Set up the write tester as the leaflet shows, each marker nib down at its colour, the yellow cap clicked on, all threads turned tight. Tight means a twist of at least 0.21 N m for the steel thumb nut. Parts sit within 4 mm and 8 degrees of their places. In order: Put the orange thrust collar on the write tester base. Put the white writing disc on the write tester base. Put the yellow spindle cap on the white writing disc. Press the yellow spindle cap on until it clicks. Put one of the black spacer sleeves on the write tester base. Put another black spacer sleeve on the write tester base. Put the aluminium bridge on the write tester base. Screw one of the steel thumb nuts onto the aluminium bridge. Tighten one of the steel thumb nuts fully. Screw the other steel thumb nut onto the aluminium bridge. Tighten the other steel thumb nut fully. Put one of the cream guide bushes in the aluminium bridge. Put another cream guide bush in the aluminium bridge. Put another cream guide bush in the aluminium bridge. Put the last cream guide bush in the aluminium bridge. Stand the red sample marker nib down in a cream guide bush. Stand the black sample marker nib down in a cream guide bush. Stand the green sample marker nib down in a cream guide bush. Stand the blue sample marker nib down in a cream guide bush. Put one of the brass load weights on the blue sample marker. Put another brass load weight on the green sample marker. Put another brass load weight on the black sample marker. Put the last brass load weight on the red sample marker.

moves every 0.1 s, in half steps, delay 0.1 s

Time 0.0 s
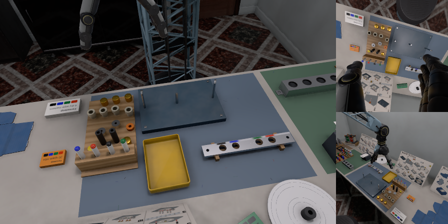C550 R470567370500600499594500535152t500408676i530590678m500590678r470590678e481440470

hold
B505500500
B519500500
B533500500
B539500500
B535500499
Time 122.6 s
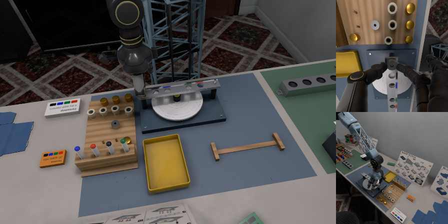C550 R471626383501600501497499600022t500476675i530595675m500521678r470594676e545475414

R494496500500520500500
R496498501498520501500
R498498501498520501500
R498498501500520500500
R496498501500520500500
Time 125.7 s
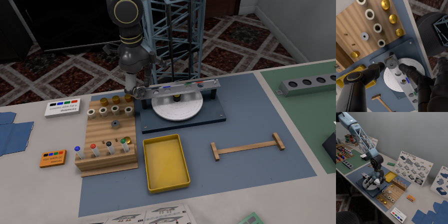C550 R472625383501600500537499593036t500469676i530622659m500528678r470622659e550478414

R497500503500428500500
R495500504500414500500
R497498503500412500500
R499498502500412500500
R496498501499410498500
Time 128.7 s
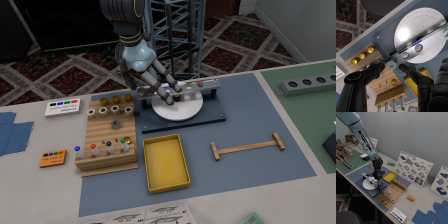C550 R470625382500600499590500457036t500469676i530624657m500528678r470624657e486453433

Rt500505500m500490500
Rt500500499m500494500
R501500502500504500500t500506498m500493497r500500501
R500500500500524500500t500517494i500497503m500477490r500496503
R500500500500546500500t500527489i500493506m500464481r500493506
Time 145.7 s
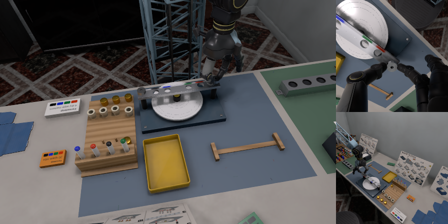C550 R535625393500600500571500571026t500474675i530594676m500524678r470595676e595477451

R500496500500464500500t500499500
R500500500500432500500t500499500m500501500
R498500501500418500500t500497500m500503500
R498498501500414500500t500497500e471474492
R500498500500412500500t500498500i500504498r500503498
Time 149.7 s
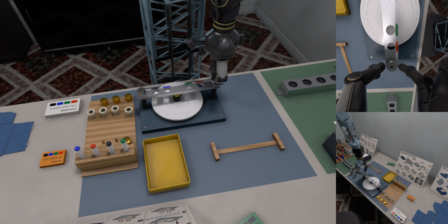C550 R535624393500600500491500600034t500470676i530623658m500528678r470624657e502451432

hold
hold
hold
R501502502t500503500m500497500
R501506502t500504500m500495500
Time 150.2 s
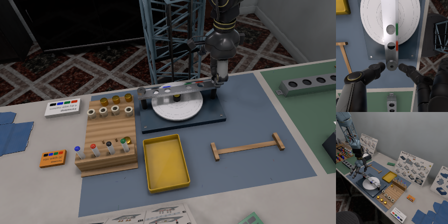C550 R535624394500600500492500600034t500470675i530623658m500527678r470624657e503451432

Rt500504500
R500502500500508500500t500504500m500495500
R500500500500546500500t500499500m500495500
R501500502500588500500t500503499i500501499m500495498r500499501
R502500499500608500500t500507498i500497502m500489496r500496504
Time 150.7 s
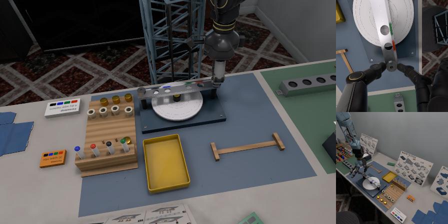C550 R535625394500600500526500597026t500472676i530623658m500522678r470624657e507451432

R500500500500610500500t500511496i500493506m500486494r500493506
R499500498500610500500i500491507m500487495r500492506
R500498500501610502500t500511497i500493505m500486495r500492506
R500498500501610502500i500494504r500492506
R500498500501610502500i500493504r500492505
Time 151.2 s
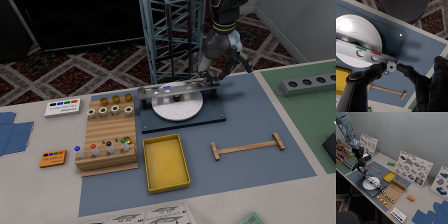C550 R535625393501600500597499525024t500474675i530611668m500521677r470614665e519449435

R498498501500610500500i500493505r500492505e553498511
R500500500498610501500i500493504r500492505
R500498500499608502500m500485495r500492505
R500498500501608502500i500499500r500492505
R500500500500610500500i500497501r500491504
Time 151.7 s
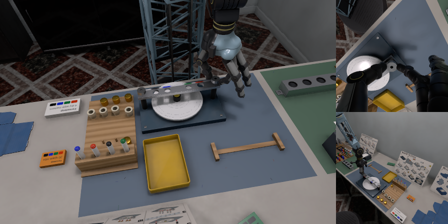C550 R535625393500600499570499428024t500475676i530602673m500522678r470601673e533450437

R498500501500610500500i500496502
R498498501501610502500
R498498501501610502500i500495502r500499501
R500500500501608502500
R498500501500608500500
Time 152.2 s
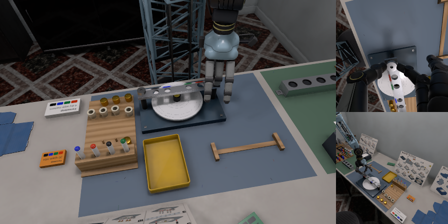C550 R534625393500600500472500404024t500475676i530596676m500522678r470595676e546452440

R498498501498608501500
R499498502499606502500
R501500502501602502500
R500500500500600500500e560520512
R498498501500598500500
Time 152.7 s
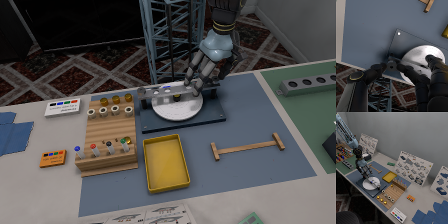C550 R534626393500600500404500472024t500474676i530595676m500521678r470595676e561456443

R500498500501598502500
R500500500501596502500
R498498501498592501500
R498498501498592501500
R500500500501592502500e551528512
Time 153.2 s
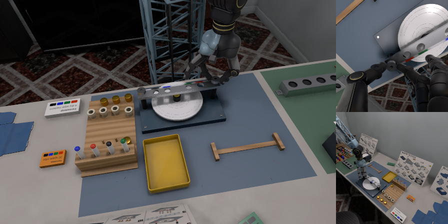C550 R534626394500600500419500558024t500474676i530595676m500521678r470595676e574462446

R500498500501592502500
R500498500500590500500e547530511
R500500500498588501500
R500500500499588502500
R500498500500586500500
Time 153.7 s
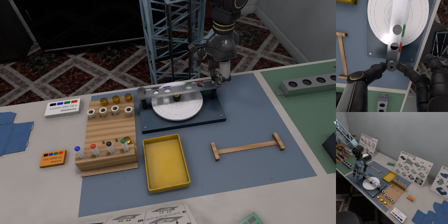C550 R535626394500600500491500600024t500474676i530595676m500521678r470595676e587470449

R500498500500584500500
R498498501500584500500e536528508
R500498500500586500500
R500500500500582500500
R498498501500552500500
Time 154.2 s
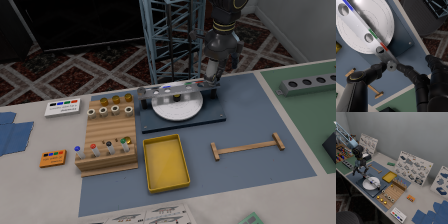C550 R535626394501600500565499576024t500474676i530595676m500521678r470595676e595477451

hold
R500498500500502500500
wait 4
R498498501
R498496501
hold
hold
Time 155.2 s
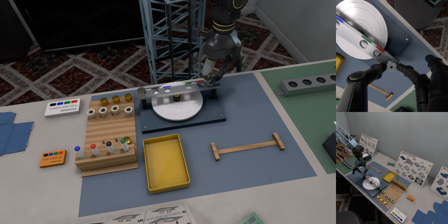C550 R535626394501600500571499570024t500474676i530595676m500522678r470595676e595478451

R498494501t500508497i500499500m500488496
R498490501t500503499m500495499
Rt500499500i500501500m500500499
R498494501500494500500i500501500m500500499
R500500500500464500500t500498500m500500499e494492502
R500502500500432500500m500501500
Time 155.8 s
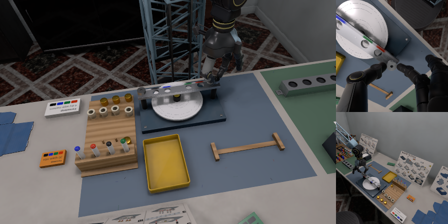C550 R535624394501600500567499574026t500474676i530596676m500523678r470595676e594476452

R499500502500418500500t500497500m500503500
R498498501500416500500t500496500m500504500
R498500501500414500500i500505497m500504500r500505497e471476492
R500500500500414500500t500498500i500516491r500517491
R500500500500414500500i500517490r500520488
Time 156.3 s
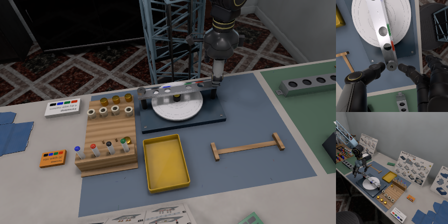C550 R534625394500600500495500600035t500469676i530598674m500527678r470597675e586469450

R500500500500412500500i500516490r500516490
R498500501500410500500i500513491r500514490
R498500501502408499500i500511492r500510492e460476491
R500498500502408499500i500507494r500507494
R500500500500410500500
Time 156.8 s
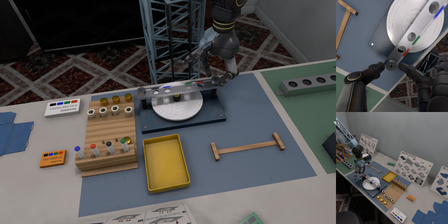C550 R534625394500600501421499562036t500469676i530623659m500528678r470622659e574462447

R499500498499408498500i500501499
R498500499499406498500
R499498498500404500500e453478491
R501498502502402499500i500504496
R501500502502402499500
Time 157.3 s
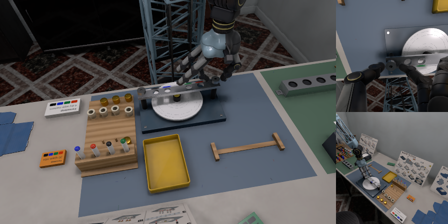C550 R534625394499600500403499477036t500469676i530622659m500528678r470624657e560455444

R499500498500400500500
R500498500499396498500i500504496
R500498500501394498500i500503497
R499500498502392499500e452490491
R500500500500390500500
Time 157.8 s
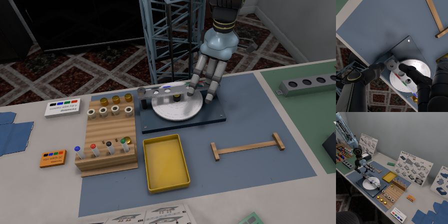C550 R534624393500600500466500406036t500469676i530621660m500528678r470624657e546451441

R502500499499390498500
R500498500501392498500i500503497
R500500500502392499500
R502500501500390500500
R501500502499390498500i500503497e458496492
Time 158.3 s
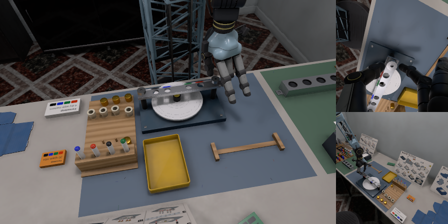C550 R535625393500600500565500424036t500469676i530620661m500528678r470624657e532449438

R498498501501392498500
R500500500502392499500i500503497
R500500500500390500500i500503497
R500500500499390498500i500506494
R500498500499392498500
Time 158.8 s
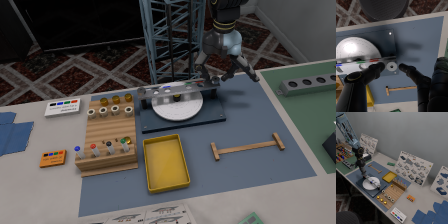C550 R535624394500600500598500519036t500469676i530617663m500528678r470624657e520449436

R498500501500392500500
R501500502500390500500
R501500502502390499500
R498500501501392498500
R498500501499396498500
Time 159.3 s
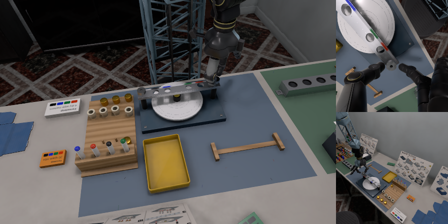C550 R535624394500600501532500595036t500469676i530619662m500528678r470624657e506450433

R500500500499432498500
R500500500500476500500
R500500500
hold
hold
